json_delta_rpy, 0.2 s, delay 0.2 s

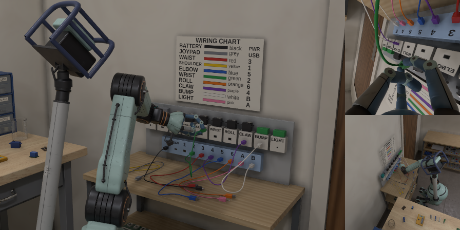R 551 -23 213, 59 -74 -31, 81 55 21, 19, tips 0 28 101, 12 3 142, -11 2 142. Base. Camera -942 -800 652, 83 51 -22, 53 -85 1

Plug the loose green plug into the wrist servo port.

{"arm": {"position": {"x": 14.8, "y": -0.1, "z": -5.2}, "rotation": {"roll": -5.4, "pitch": -0.2, "yaw": 1.1}, "grip": 0.03}}
